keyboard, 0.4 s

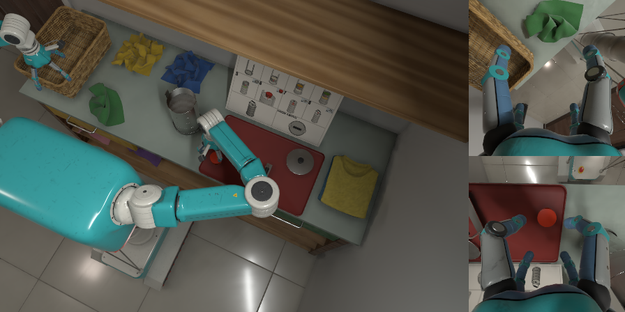R -77 1196 470, 0 100 0, -36 0 93, 78, tips 0 -49 123, 43 0 123, 0 43 123, -42 0 123. L -652 1055 705, 0 100 -1, 92 0 -40, 126, tips 0 73 123, 73 0 123, 0 -73 123, -73 0 123. Base. Camera 1330, 0 94 34, 100 0 0

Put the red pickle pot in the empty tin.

R> f48 z2
